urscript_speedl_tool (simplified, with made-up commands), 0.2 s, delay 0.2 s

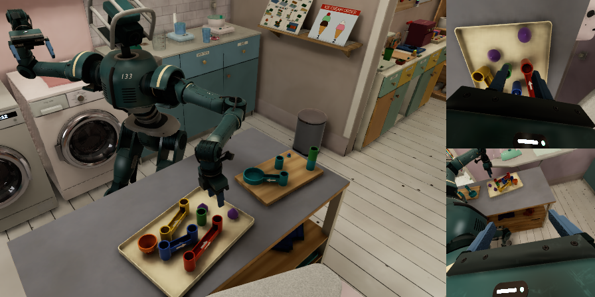R -728 416 1209, 51 55 -66, -77 -5 -63, 110. L -16 746 772, 10 99 7, 55 0 -83, 49. Base. Camera 889, 1 57 82, 100 -1 0

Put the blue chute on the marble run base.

right: speedl(in_tool([0.000, 0.000, 0.000, 0.00, 0.00, 0.00]), a=5)
right: rq_move(0)
left: speedl(in_tool([-0.235, 0.013, 0.001, 0.03, -0.21, -0.14]), a=5)
left: rq_move(141)
set_base([0.000, 0.000, 0.00])
